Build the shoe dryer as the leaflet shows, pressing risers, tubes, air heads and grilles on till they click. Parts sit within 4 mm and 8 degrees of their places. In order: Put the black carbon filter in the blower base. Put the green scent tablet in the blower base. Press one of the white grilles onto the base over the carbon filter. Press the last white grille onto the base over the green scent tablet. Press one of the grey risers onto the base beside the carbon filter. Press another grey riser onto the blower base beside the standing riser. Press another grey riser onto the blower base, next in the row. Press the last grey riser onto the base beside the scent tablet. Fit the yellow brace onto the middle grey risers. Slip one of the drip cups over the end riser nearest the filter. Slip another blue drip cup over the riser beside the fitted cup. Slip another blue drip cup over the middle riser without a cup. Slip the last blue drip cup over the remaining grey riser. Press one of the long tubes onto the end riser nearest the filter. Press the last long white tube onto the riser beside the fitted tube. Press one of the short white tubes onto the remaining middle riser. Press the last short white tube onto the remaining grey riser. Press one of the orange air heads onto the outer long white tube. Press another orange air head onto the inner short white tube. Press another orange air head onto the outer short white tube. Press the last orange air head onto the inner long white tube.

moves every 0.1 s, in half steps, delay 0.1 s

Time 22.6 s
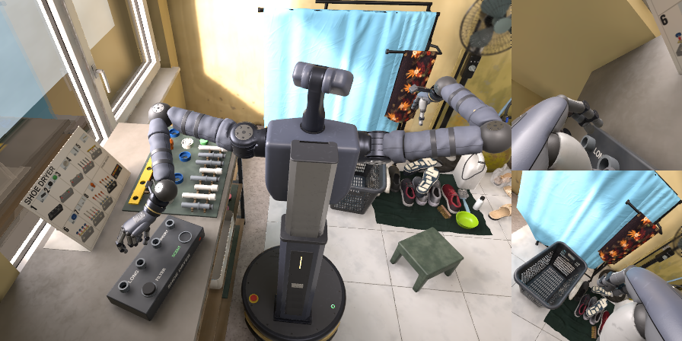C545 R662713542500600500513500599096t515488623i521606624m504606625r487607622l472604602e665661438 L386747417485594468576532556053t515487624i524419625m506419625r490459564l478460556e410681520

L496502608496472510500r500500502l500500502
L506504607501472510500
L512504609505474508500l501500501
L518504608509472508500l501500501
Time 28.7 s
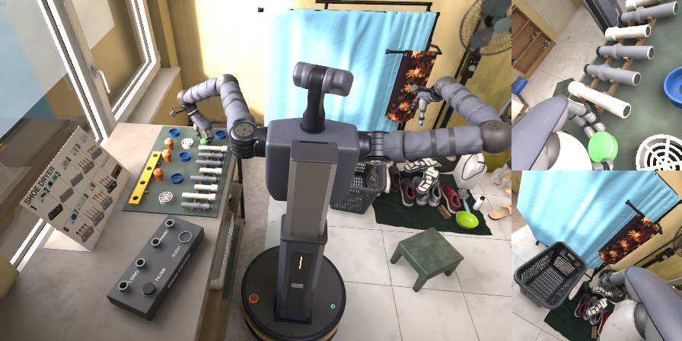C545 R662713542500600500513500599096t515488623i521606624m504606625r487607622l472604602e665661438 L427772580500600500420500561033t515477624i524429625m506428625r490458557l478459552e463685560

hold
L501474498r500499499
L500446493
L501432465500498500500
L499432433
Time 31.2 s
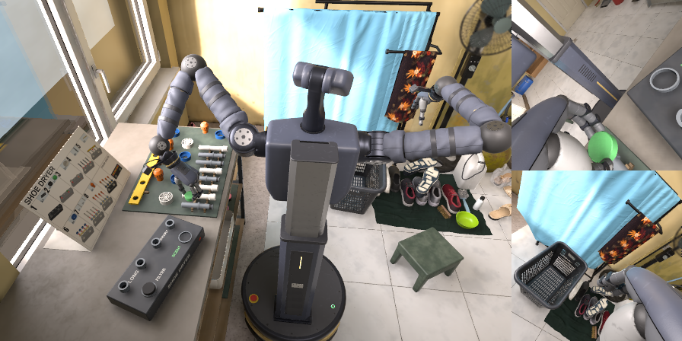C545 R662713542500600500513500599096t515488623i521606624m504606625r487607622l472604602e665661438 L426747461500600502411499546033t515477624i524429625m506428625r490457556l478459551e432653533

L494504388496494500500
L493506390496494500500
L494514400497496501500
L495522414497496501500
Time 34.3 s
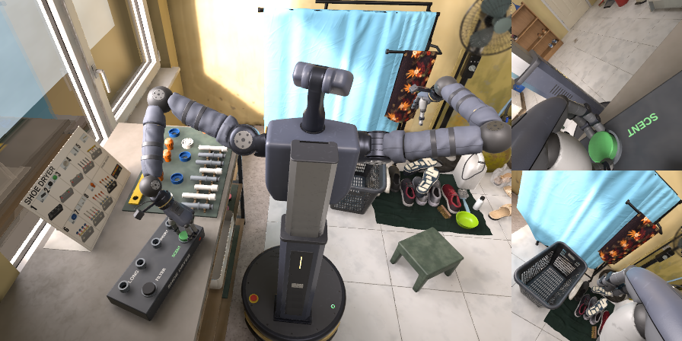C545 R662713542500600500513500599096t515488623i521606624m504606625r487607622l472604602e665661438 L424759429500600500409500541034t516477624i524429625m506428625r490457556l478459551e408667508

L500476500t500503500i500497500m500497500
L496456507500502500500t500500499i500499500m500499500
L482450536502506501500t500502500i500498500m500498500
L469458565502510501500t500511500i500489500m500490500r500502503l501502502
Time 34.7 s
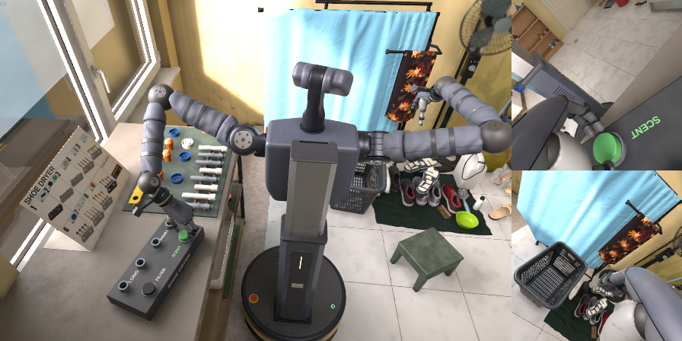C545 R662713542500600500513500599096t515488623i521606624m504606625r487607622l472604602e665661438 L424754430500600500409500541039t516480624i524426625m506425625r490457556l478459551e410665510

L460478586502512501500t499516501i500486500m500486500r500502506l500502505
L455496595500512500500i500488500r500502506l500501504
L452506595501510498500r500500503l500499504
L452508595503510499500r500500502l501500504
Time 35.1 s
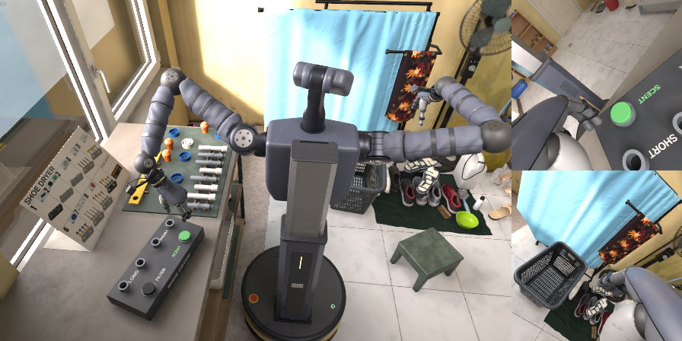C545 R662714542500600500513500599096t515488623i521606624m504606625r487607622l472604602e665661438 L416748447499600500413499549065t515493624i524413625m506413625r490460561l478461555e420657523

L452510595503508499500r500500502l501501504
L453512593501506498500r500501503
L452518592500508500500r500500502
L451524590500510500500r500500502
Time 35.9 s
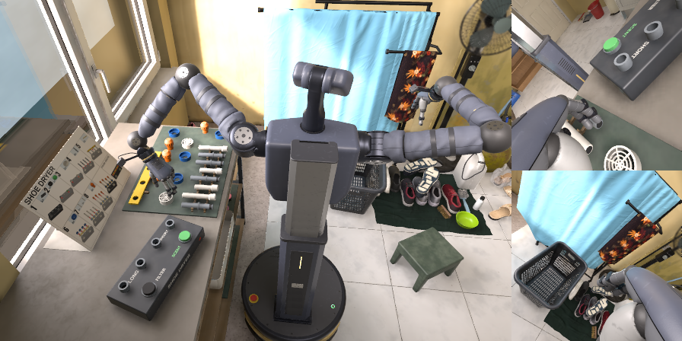C545 R662713542500600500513500599096t515488623i521606624m504606625r487607622l472604602e665661438 L397757484500600499420501560069t515496624i524411625m506411625r490460566l479461559e430661536

L497524505
hold
L500500500
hold
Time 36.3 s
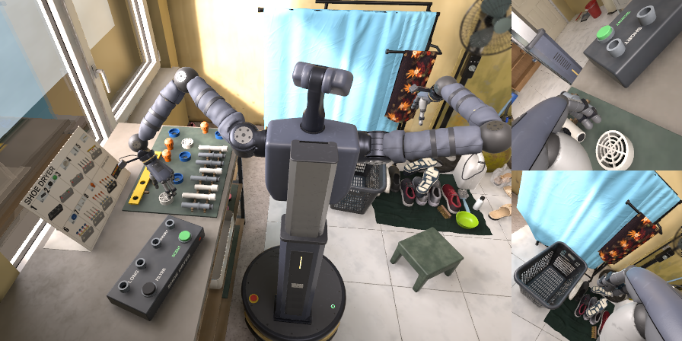C545 R662713542500600500513500599096t515488623i521606624m504606625r487607622l472604602e665661438 L395763487500600500420500560069t515496624i524411625m506411625r490460566l479461559e428664536

L500502500
L501510498
L502518497
L502528497
L499532497t500496500i500505500m500504500
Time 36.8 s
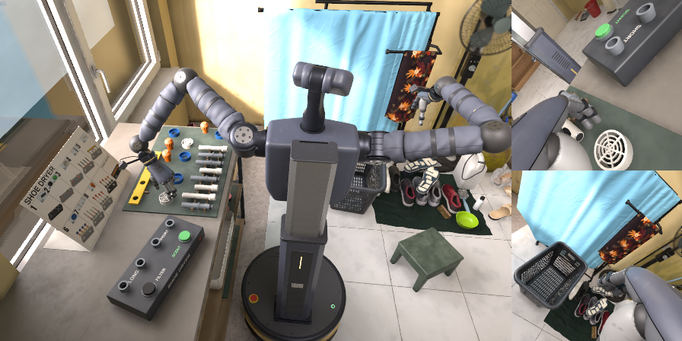C545 R662713542500600500513500599096t515488623i521606624m504606625r487607622l472604602e665661438 L395765486500600500420500560069t515496624i524411625m506411625r490460566l479461559e427665536

L498528499t500488500i500512500m500512500
L500522500
Lt500497500i500502500m500501500
Lt501490499i499504500m500502499r500499498l500500498
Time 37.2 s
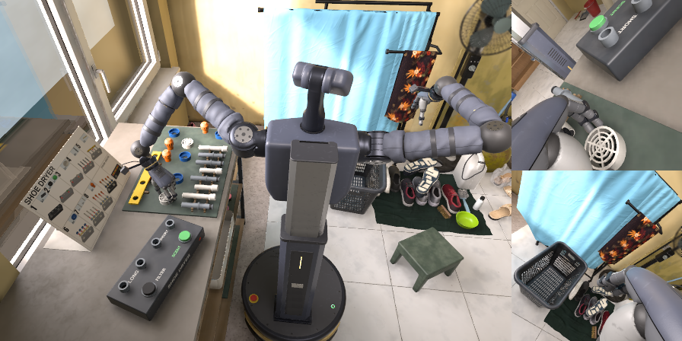C545 R662713542500600500513500599096t515488623i521606624m504606625r487607622l472604602e665661438 L395771486500600500420500560052t515488625i524421625m506420625r490460566l479461559e424669535

Lt502482497i499508499m500506498r500500497
L500502500t502479497i499511499m500510498l501500497
Lt501479497i499513499m500512498r500500497l501499497
Li499514498r500500497
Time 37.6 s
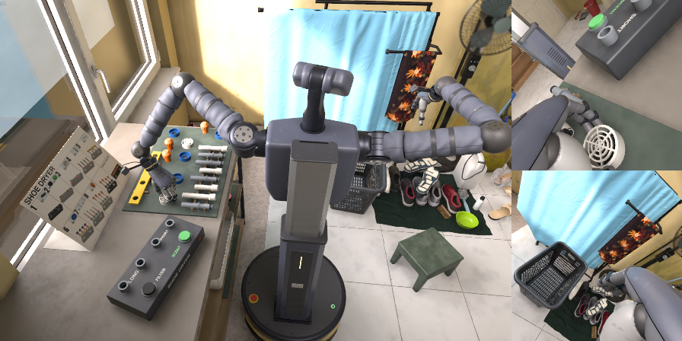C545 R662713542500600500513500599096t515488623i521606624m504606625r487607622l472604602e665661438 L395771486500600500420500560050t515485624i524420625m506420625r490460563l479461557e424669535

Lt501479496i499513498r500500497l500500498
Lt501478496r500500497l500500498
L499498502
L500476500r500499497l500499498
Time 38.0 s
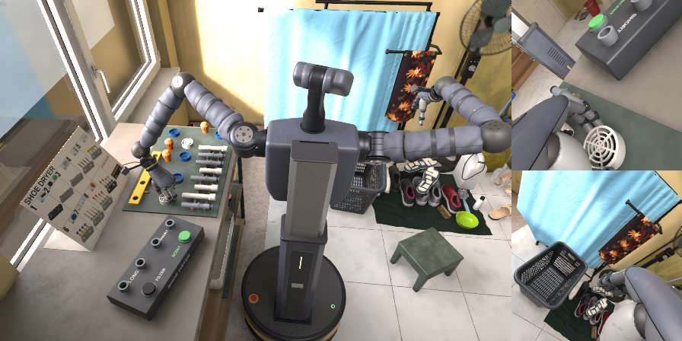C545 R662714542500600500513500599096t515488623i521606624m504606625r487607622l472604602e665661438 L396771486500600500420500560050t515486624i524421625m507421625r490460560l479461554e424669535

L501450494
L504434472
L506428445500502500500t502477496r499499499l500499499
L508436423
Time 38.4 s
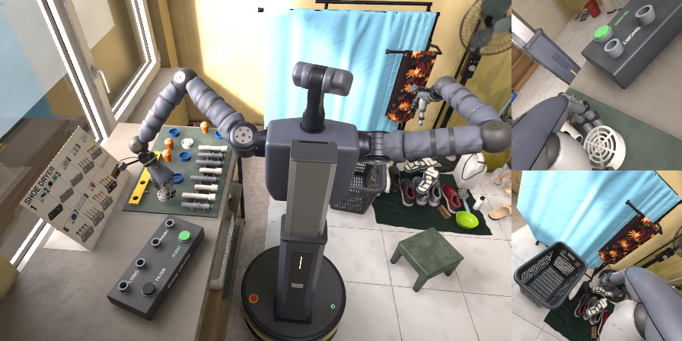C545 R662714542500600500513500599096t515488623i521606624m504606625r487607622l472604602e665661438 L396762484500600500420500560050t514486624i524421625m507421625r490459557l479460552e427664535

L510448409500502500500
L508460401500502500500r500499499l500499499
L506466400500502500500
L504472399499502502500
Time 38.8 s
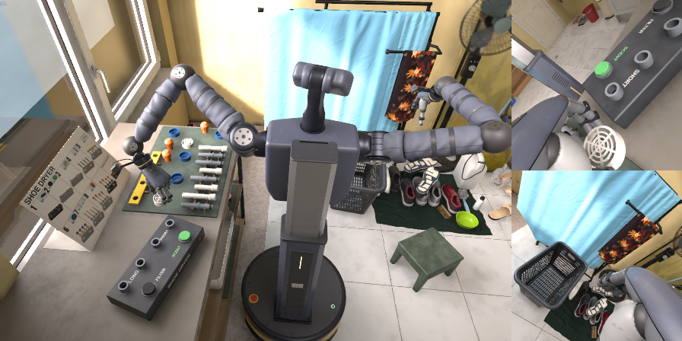C545 R662713542500600500513500599096t515488623i521606624m504606625r487607622l472604602e665661438 L397750465500600501421499562050t514486624i524421625m507421625r490458557l478458552e425658530

L504480396
L500488394497500501500
L497492395
L497496395497500498500
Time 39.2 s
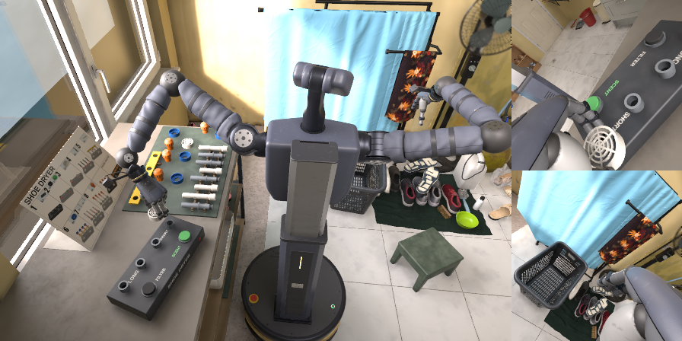C545 R662714542500600500513500599096t515488623i521606624m504606625r487607622l472604602e665661438 L398745443499600501422499562050t514486624i524421625m507421625r490458556l478458551e417660520

L500498394
L502498395
L505498394e462556441
L507498394
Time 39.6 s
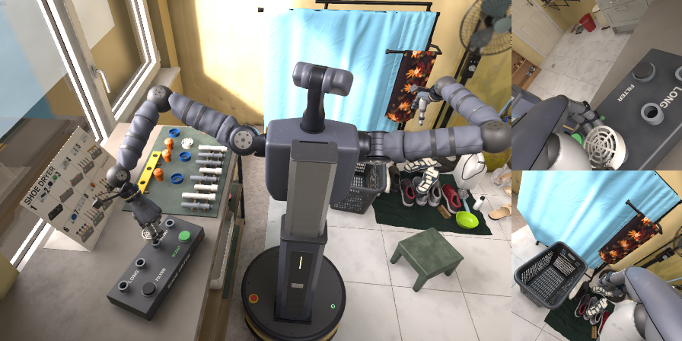C545 R662713542500600500513500599096t515488623i521606624m504606625r487607622l472604602e665661438 L398745420500600500422500562050t514486624i524421625m507421625r490458556l478458551e407668506

L509500395
L511502396500502500500
L514506398
L512514409
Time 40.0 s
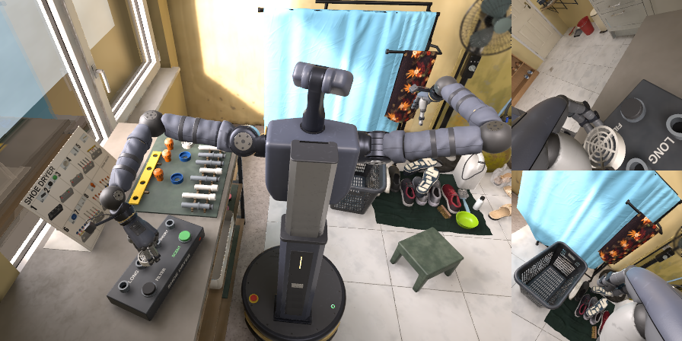C545 R662713542500600500513500599096t515488623i521606624m504606625r487607622l472604602e665661438 L400745394500600500422500563050t514486624i524421625m507421625r490458556l478458551e399691486

L511522422t503477496r500499500
L507530448
L504532472
L502520489
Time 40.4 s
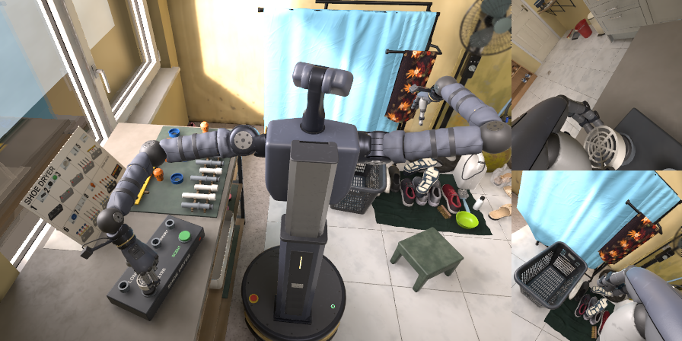C545 R662713542500600500513500599096t515488623i521606624m504606625r487607622l472604602e665661438 L402749380500600500422500563050t515486624i524421625m507421625r490457556l478458551e399703476

hold
L500500500
hold
Lt502474495i498513498m499511498
L499504502t502472494i498514498m499512497
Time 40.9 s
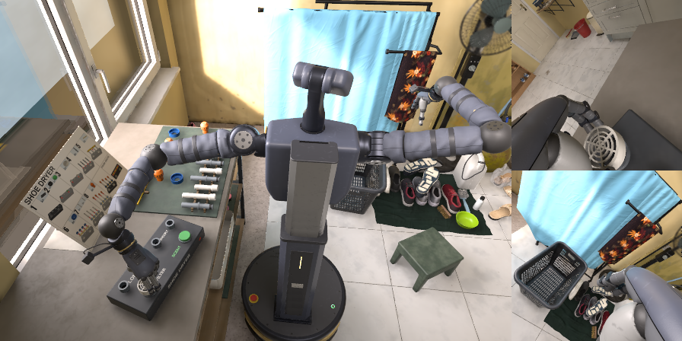C545 R662713542500600500513500599096t515488623i521606624m504606625r487607622l472604602e665661438 L402752379500600500422500563050t515486624i524421625m507421625r490457556l478458551e400705474

L499508502
L499510502
L500510500
L500510500t504459487i498522495m500519494
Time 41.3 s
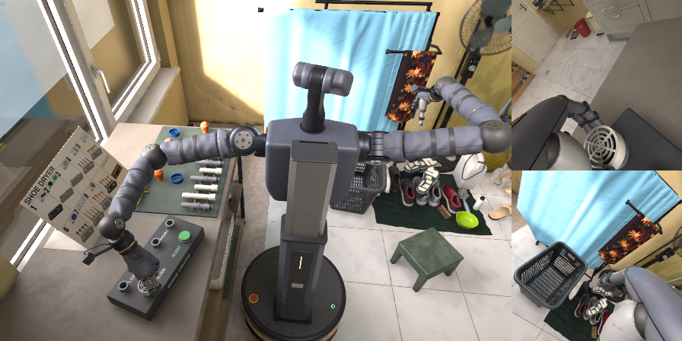C545 R662713542500600500513500599096t515488623i521606624m504606625r487607622l472604602e665661438 L402753379500600500422500563049t515486624i524421625m506421625r490457556l478458551e400705474

L500510500t505452482i498526494m500523493
L500512500t505450480i498529493m500525492
L500512500
L500512500
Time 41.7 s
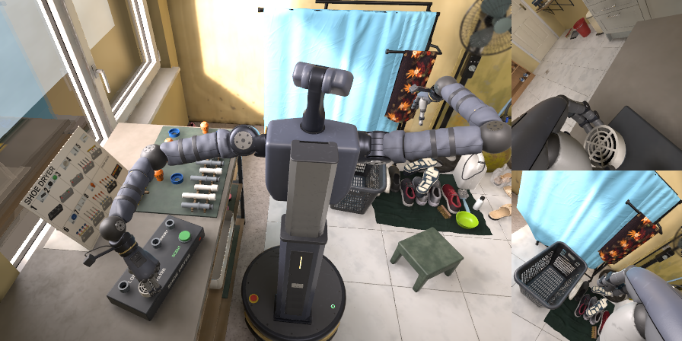C545 R662713542500600500513500599096t515488623i521606624m504606625r487607622l472604602e665661438 L402756379500600500422500563048t516485624i525421625m506421625r490457556l478458551e400705474

L500510500
L501510498
L501512498
L500514500
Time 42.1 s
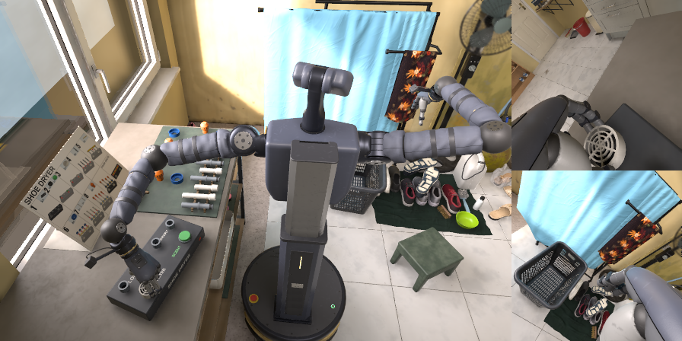C545 R662713542500600500513500599096t515488623i521606624m504606625r487607622l472604602e665661438 L402758379500600500422500563048t515485624i525422625m507421625r490457556l478458551e400706474

L500518500
L500522500
L500528500503500499500
L499532502
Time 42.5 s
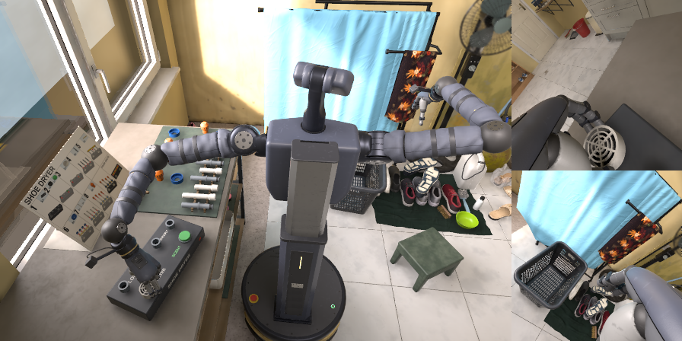C545 R662714543500600500513500599096t515488623i521606624m504606625r487607622l472604602e665661438 L402758379500600499422500563048t514485624i525422625m507422625r490457556l478458551e400706474

L499536502
L500538500
L495504497500500500500
L497504498503500499500
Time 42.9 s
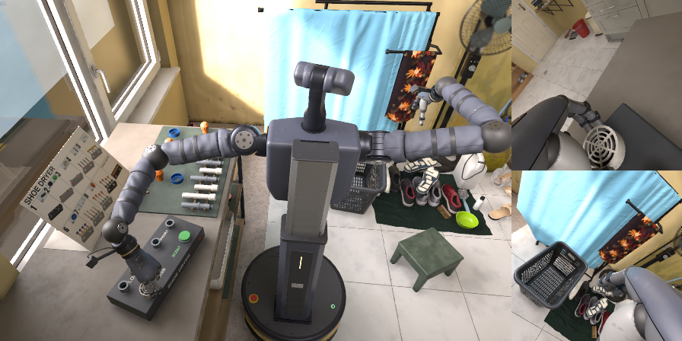C545 R663714543500600500513500599096t515488623i521606624m504606625r487607622l472604602e665661438 L402759379499600498422501563048t514486624i525423625m507422625r490457556l478458551e400706474

hold
hold
hold
hold
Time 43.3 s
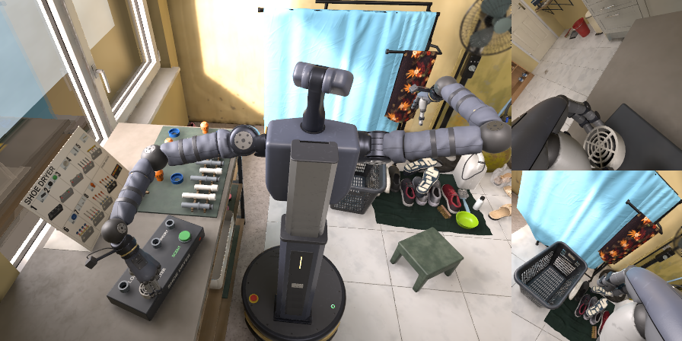C545 R662714543500600500513500599096t515488623i521606624m504606625r487607622l472604602e665661438 L402758379499600499422500563048t514486624i525423625m506422625r490457556l478458551e400706474

L500506500501500498500t506453484i496524494m499523492
L500504500t502477496i498511498m500511497
Lt500501500i501500500m500500501
Lt500502500i501498500m500498500
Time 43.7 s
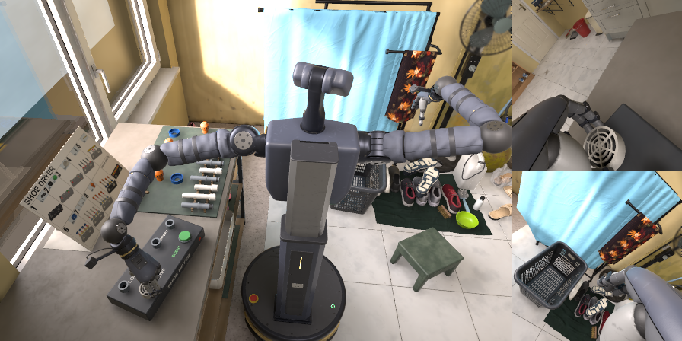C545 R662713542500600500513500599096t515488623i521606624m504606625r487607622l472604602e665661438 L402758378500600499422500563049t514486624i524422625m506422625r490457556l478458551e400706474

Lt500502500i501497500m500497500
L499500502t500502500i500496500m500496500
L500478504t501509499i499491500m500491500r500501502l500501501
L500456514500502500500t501505500i499494500m500493500r500500504l501502505
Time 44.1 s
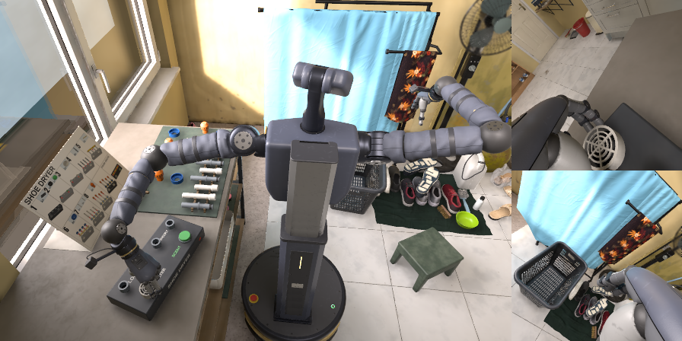C545 R662713542500600500513500599096t515488623i521606624m504606625r487607622l472604602e665661438 L402758379500600500422500563057t514490624i525418625m506418625r490457556l478458551e400706474

L502450546500504500500t501506500i499493500m500492500r500501504l500501503
L502454579498506499500t501502501i499497500m500498500r500502506l501502505
L504468599499508497500r500502505l500501504
L504480606499508497500t500499500r500501504
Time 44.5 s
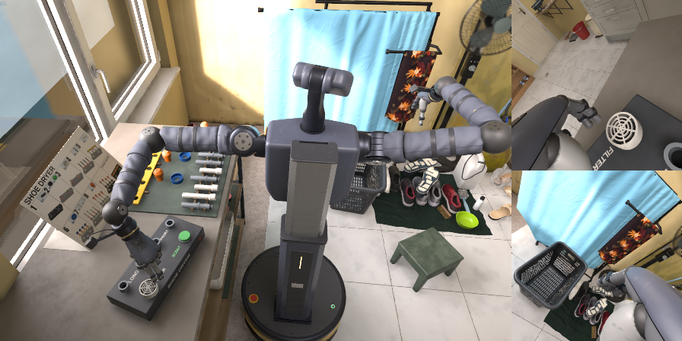C545 R662713542500600500513500599096t515488623i521606624m504606625r487607622l472604602e665661438 L402748391500600499425501566071t515497624i524410626m506410625r490459562l478460556e399694485

L504486606499508497500t500499500l500500502
L504490606499508497500r500500502
L503494608500508496500l501500501
L503494608500508496500
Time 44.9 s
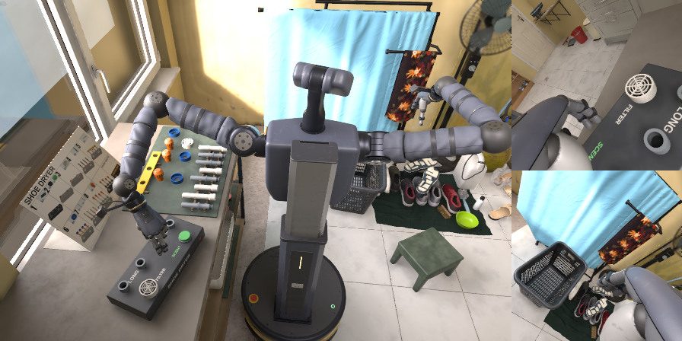C545 R662713542500600500513500599096t515488623i521606624m504606625r487607622l472604602e665661438 L404746414502600498429503570070t515496624i524410626m506411625r490460565l478461559e405669502

L503494608499508497500
L503496608499508497500
L503496608499508497500
L503496608500510500500
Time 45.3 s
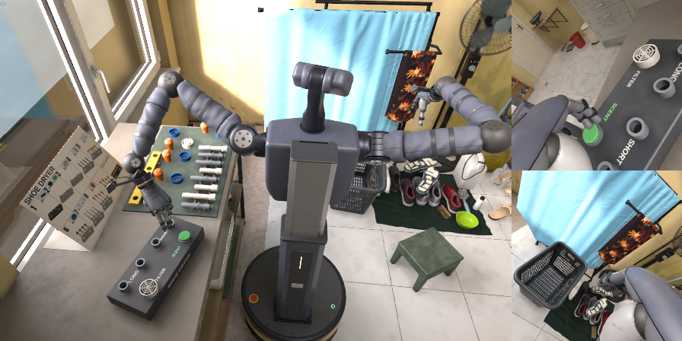C545 R662713542500600500513500599096t515488623i521606624m504606625r487607622l472604602e665661438 L405744438504600497434505575070t515496624i524410626m506411625r490460566l479461559e417659519

L503498608499510502500
L503500608499510502500
L501504607500510500500
L500506606502510501500
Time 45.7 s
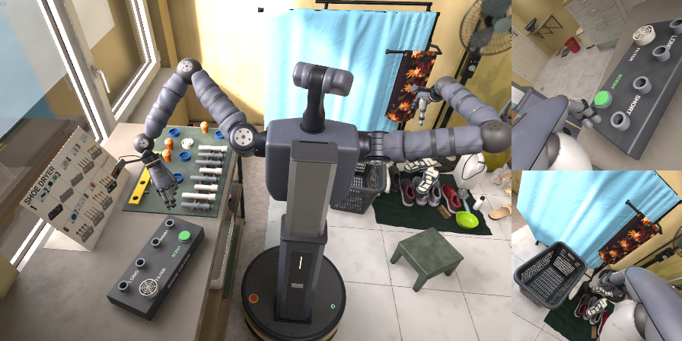C545 R662713542500600500513500599096t515488623i521606624m504606625r487607622l472604602e665661438 L405744461503600495440506580070t515496624i524410626m506411625r490460566l479461559e432655534

L499508608502508501500
L500508609502506501500
L501510607502506501500
L501510607502508501500
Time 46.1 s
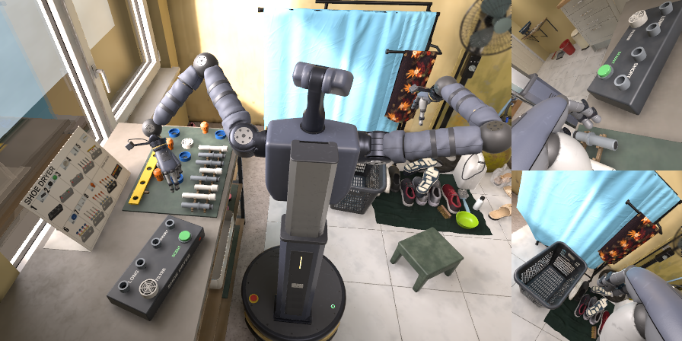C545 R662713542500600500513500599096t515488623i521606624m504606625r487607622l472604602e665661438 L405746485502600495445505583070t515496624i524410626m506411625r490460566l479461559e446654544

L500510606503508499500
L500510606504506500500
L500510606504506500500
L501512607503506499500
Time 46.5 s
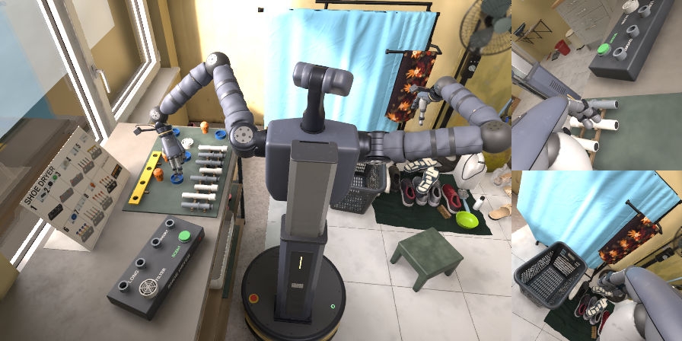C545 R662713542500600500513500599096t515488623i521606624m504606625r487607622l472604602e665661438 L406748508501600496449504586070t515496624i524410626m506411625r490460566l479461559e456656550

L501512607503506499500
L503512605503506499500
L503512605503506499500
L501514604503506502500
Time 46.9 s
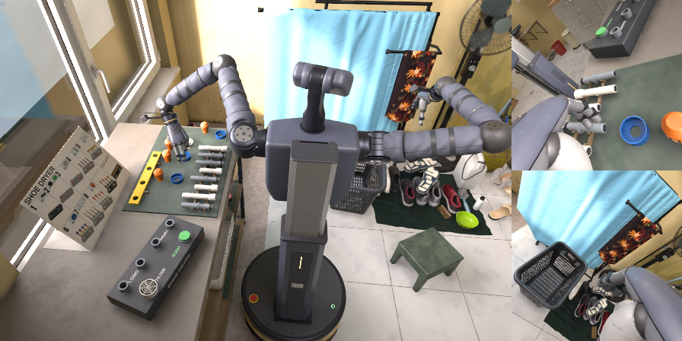C545 R662713542500600500513500599096t515488623i521606624m504606625r487607622l472604602e665661438 L406751531501600497453503588070t515496624i524410626m506411625r490460566l479461559e462661553

L500514606503506502500
L501516607503506499500
L501520604503506499500
L500522602503506499500
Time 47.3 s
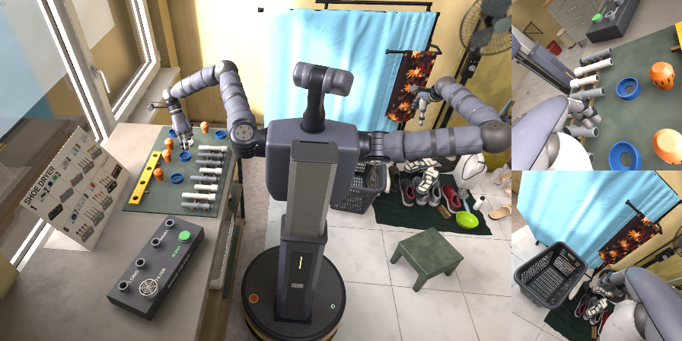C545 R662714542500600500513500599096t515488623i521606624m504606625r487607622l472604602e665661438 L406754554500600498457502590070t515496624i524410626m506411625r490460566l479461559e463668557

L501526593504506500500
L500528580
L500530557503502499500
L498530534
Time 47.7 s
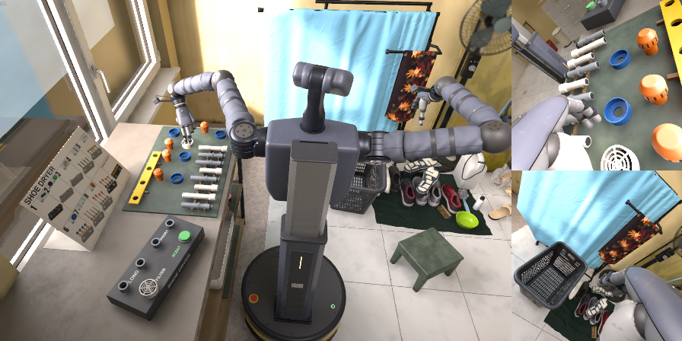C545 R662714542500600500513500599096t515488623i521606624m504606625r487607622l472604602e665661438 L407760575500600499461501592070t515496624i524410626m506411625r490460566l479461559e458682558

L498518515502502501500
hold
hold
hold
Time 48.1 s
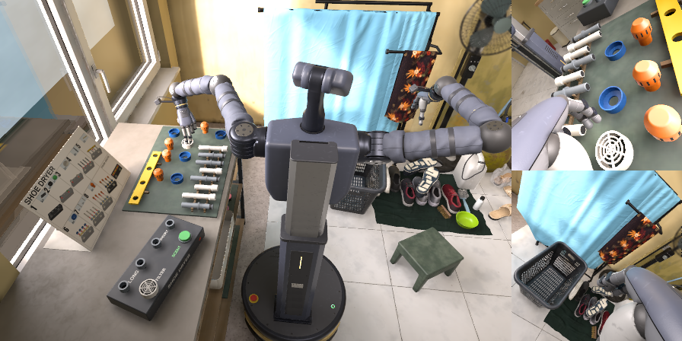C545 R662713542500600500513500599096t515488623i521606624m504606625r487607622l472604602e665661438 L407763577500600500461500592070t515496624i524410626m506411625r490460566l479461559e457685558

L501510498
L499522497501500498500
L499530497
L498530499t500496500i500503500m500504500
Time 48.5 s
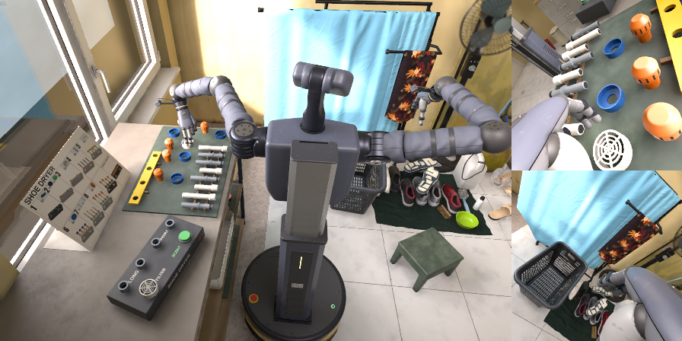C545 R662713542500600500513500599096t515488623i521606624m504606625r487607622l472604602e665661438 L407767576500600500461500592070t515496624i524410626m506411625r490460566l479461559e456687558

L500526500t500488500i500511500m500512500
L500522500i500511500m500512500
Lt500499500i500500499m500501500
Lt500493499i500501499m500502499r500500499l500500499
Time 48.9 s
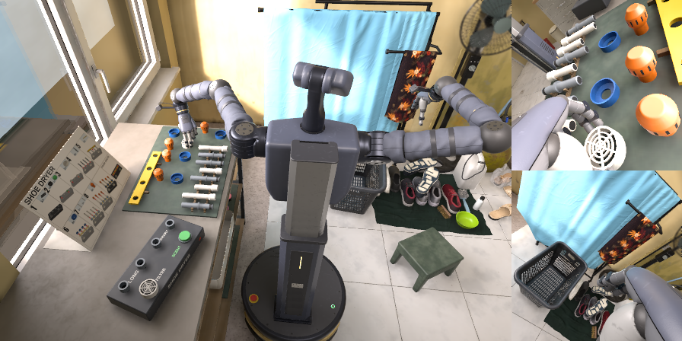C545 R662713542500600500513500599096t515488623i521606624m504606625r487607622l472604602e665661438 L407771576500600500461500592052t515488625i524420626m506420625r490460566l479461559e456690558

Lt501484498i499505499m500506498r500500497l500500497
Lt501478497i499511500m500511498
Lm500511498r500500497
Lt501479496i499512499m500514497r500500497l501499498
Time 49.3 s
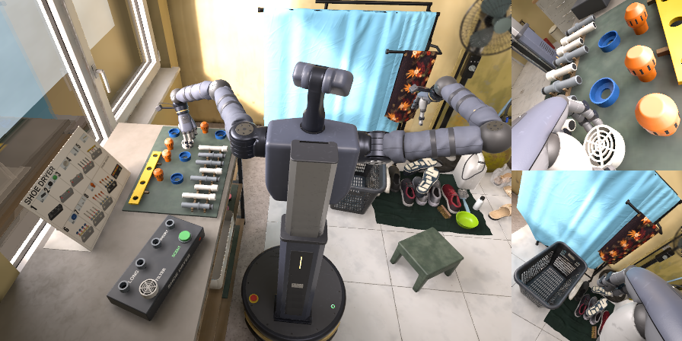C545 R662713542500600500513500599096t515488623i521606624m504606625r487607622l472604602e665661438 L407771576500600500461500592050t515485624i524420625m506419625r490460563l479461556e455690558

Ll501499498
L500502500r500500497l501499498
Lt501478496i499510499r500500497l500500498
hold
L500486500m499512498r500499497l500500498
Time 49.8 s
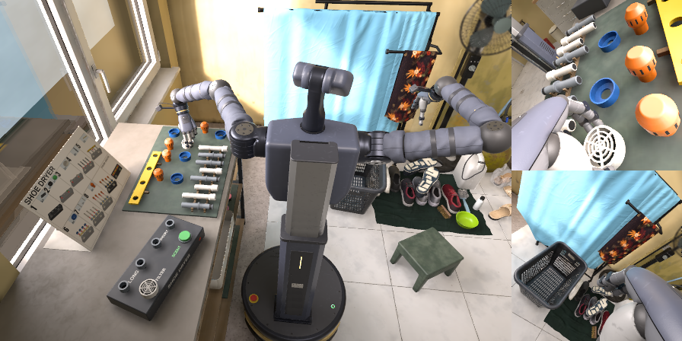C545 R662713542500600500513500599096t515488623i521606624m504606625r487607622l472604602e665661438 L407771576500600500461500592050t515485624i524421625m507420625r490460560l479460554e455690558

L500462500
L501442479500498500500
L504436448498494499500r499499499l500499499e523426498
L507442422498490499500
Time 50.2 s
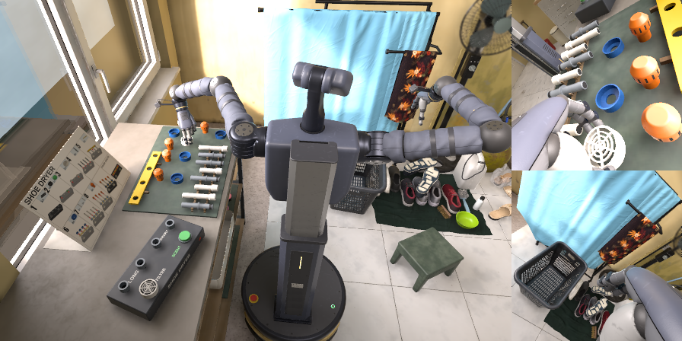C545 R662713543500600500513500599096t515488623i521606624m504606625r487607622l472604602e665661438 L407764575500600500461500592050t515485624i524421625m506420625r490459557l479460552e458684558

L504458406498488499500
L504474396498488499500r500499499
L505480394497488498500
L506482393497490498500
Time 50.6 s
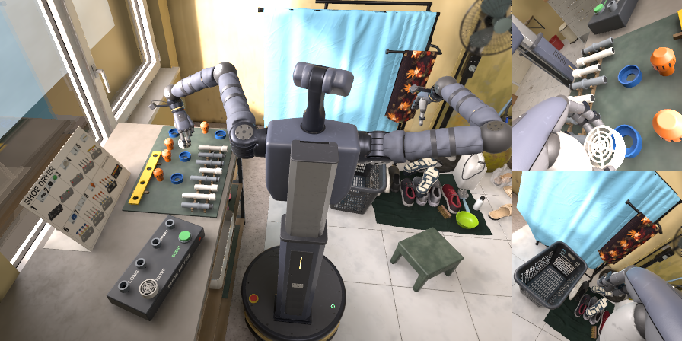C545 R662714542500600500513500599096t515488623i521606624m504606625r487607622l472604602e665661438 L408755555501600500453501589050t515485624i523421625m506420625r490458556l478459551e463669557

L507484394498492499500
L507484394500492500500
L507484394500492500500e492464483
L508486392500494500500e486468482
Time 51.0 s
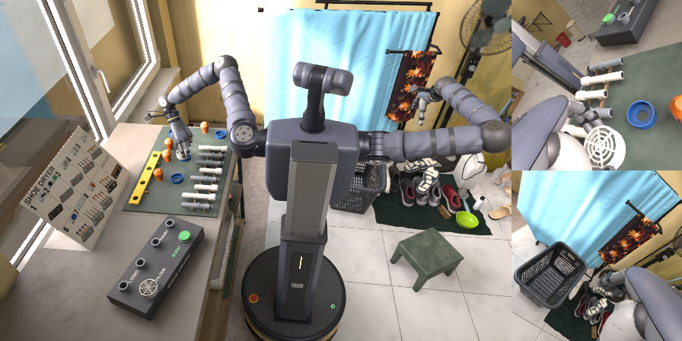C545 R662714542500600500513500599096t515488623i521606624m504606625r487607622l472604602e665661438 L410751532502600500447501585050t515485624i523421625m506420625r490457556l478459551e464661554

L508488392498496499500e483474482
L508488392498496499500
L510488393499496502500
L512490394499496502500
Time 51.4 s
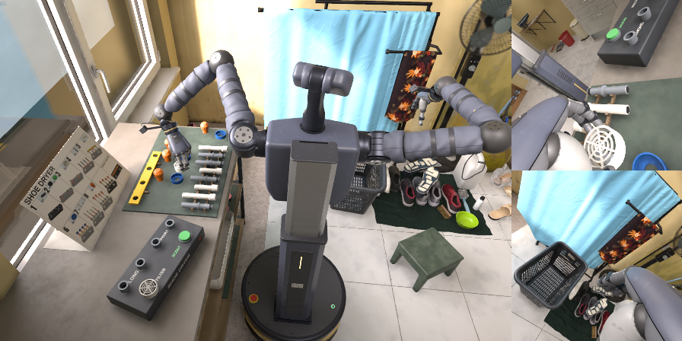C545 R662714542500600500513500599096t515488623i521606624m504606625r487607622l472604602e665661438 L412748509503600500444501583050t515485624i523421625m506420625r490457556l478459551e459654550

L515492394
L515494394500498500500t500478496
L515494394499498502500
L517494393
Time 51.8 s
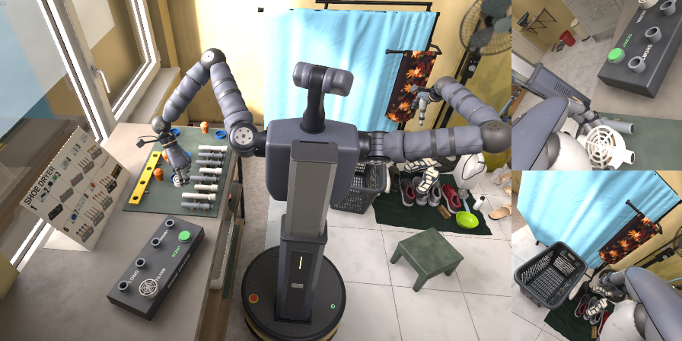C545 R662714542500600500513500599096t515488623i521606624m504606625r487607622l472604602e665661438 L415746486502600501442500582050t515485624i523421625m506420625r490457556l478459551e452650544

L519496394
L517498393
L517498393
L517500393497498501500
